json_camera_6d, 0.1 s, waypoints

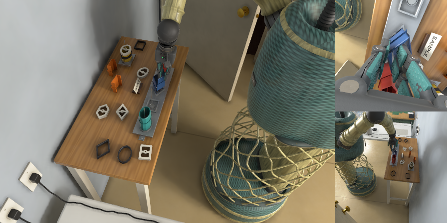R -18 -172 1182, -9 58 81, -97 -23 6, 16. Base. Camera 1811, 1 -60 -80
{"arm": {"position": [-0.018, -0.172, 1.182], "rotation": [-0.223, 0.783, -0.581, -0.971, -0.232, 0.060], "gripper": 0.016}, "base": [0.000, 0.000, 0.000]}

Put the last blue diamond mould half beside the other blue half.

{"arm": {"position": [-0.017, -0.171, 1.184], "rotation": [-0.228, 0.777, -0.587, -0.969, -0.237, 0.064], "gripper": 0.010}, "base": [0.000, 0.000, 0.000]}
